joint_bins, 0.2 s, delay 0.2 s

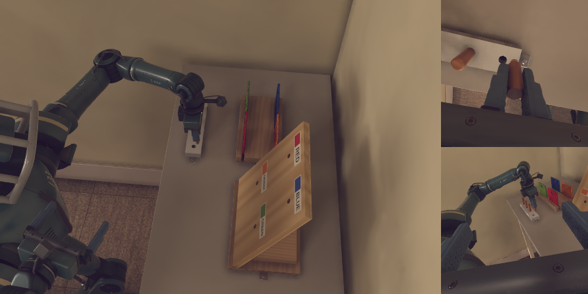R joints 69 53 -3 137 -64 65 22, 256 -107 410, 26 96 -14, 96 -27 -5, 110. L joints 87 72 -74 102 -90 100 30, 441 387 103, 7 0 -100, 1 -100 0, 17. Torso joints 345. Base. Camera 572 -624 1342, -3 62 -79, 100 8 2

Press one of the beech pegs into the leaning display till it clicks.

125 128 130 129 128 128 127 255 131 112 133 134 113 117 148 0 130 128 128 128
